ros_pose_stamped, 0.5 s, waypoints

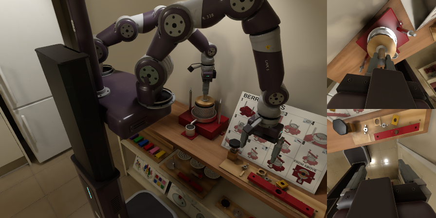R 239 -500 1036, 0 0 -100, 0 -100 0, 94. L 502 -94 1033, 0 1 -100, -76 -65 -1, 23. Base. Camera -337 -653 1539, 58 62 -53, 71 -70 -4
right_pose: {position: {x: 0.2390, y: -0.4998, z: 1.0365}, orientation: {x: -1.000, y: 0.000, z: 0.001, w: 0.001}}
right_gripper: {position: 0.0940}
left_pose: {position: {x: 0.5020, y: -0.0942, z: 1.0326}, orientation: {x: -0.909, y: 0.417, z: 0.001, w: 0.004}}
left_gripper: {position: 0.0230}
base: {forward: 0.0000, left: 0.0000, turn_left: 0.000}

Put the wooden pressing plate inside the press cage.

right_pose: {position: {x: 0.2388, y: -0.4996, z: 1.0366}, orientation: {x: -1.000, y: 0.000, z: 0.001, w: 0.001}}
left_pose: {position: {x: 0.5000, y: -0.0928, z: 1.0164}, orientation: {x: -0.909, y: 0.417, z: 0.003, w: 0.004}}
left_gripper: {position: 0.0140}
base: {forward: 0.0006, left: 0.0003, turn_left: -0.001}
